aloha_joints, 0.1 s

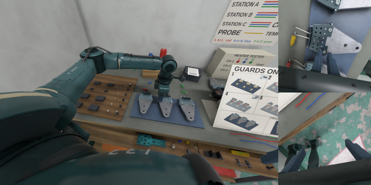R joints 67 77 -59 126 91 -100 48, 346 -320 109, 0 0 -100, 0 -100 0, 110. L joints 89 31 -93 94 88 -87 -7, 481 114 61, 1 0 -100, -94 -33 -1, 14. Torso joints 364. Base. Head 29 43. Camera 102 40 447, 64 36 -68, 49 -87 0
[1.558, 0.545, -1.616, 1.649, 1.544, -1.513, -0.126, 0.13, 1.173, 1.340, -1.027, 2.207, 1.590, -1.747, 0.846, 1.00, 0.364, 0.000, 0.000, 0.000, 0.513, 0.751]

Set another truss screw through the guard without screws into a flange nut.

[1.574, 0.639, -1.603, 1.769, 1.556, -1.534, -0.110, 0.16, 1.173, 1.340, -1.027, 2.208, 1.590, -1.748, 0.846, 1.00, 0.364, 0.000, 0.000, 0.000, 0.513, 0.751]
